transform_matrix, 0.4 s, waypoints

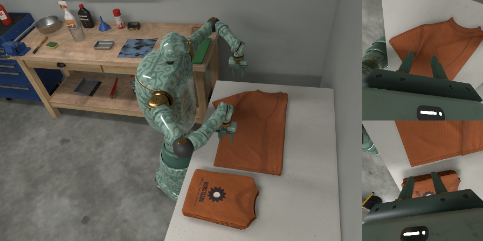R 387 -225 221, 0 0 -100, 100 0 0, 45. L 369 318 221, 0 0 -100, 100 -1 0, 45. Base. Camera 627 -1266 1486, -29 64 -71, 95 27 -14
right matrix: 0.002 1.000 -0.004 0.387 1.000 -0.002 0.001 -0.225 0.001 -0.004 -1.000 0.221; gripper: 0.045
left matrix: 0.014 1.000 0.004 0.369 1.000 -0.014 0.004 0.318 0.004 0.003 -1.000 0.221; gripper: 0.045
base: 0.000 0.000 0.000

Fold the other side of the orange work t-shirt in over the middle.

right matrix: 0.002 1.000 -0.005 0.381 1.000 -0.002 0.002 -0.227 0.002 -0.005 -1.000 0.195
left matrix: 0.015 1.000 0.002 0.358 1.000 -0.015 0.004 0.312 0.004 0.002 -1.000 0.191
